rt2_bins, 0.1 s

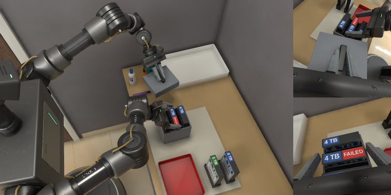R 621 149 173, 79 6 -61, 8 -100 0, 110. L 594 331 256, 25 -66 -71, -94 -35 0, 15. Base. Camera 429 -443 1301, 6 54 -84, 98 -18 -4

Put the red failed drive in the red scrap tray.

0 128 128 127 128 128 128 0 128 128 128 128 128 128 255 128 128 128
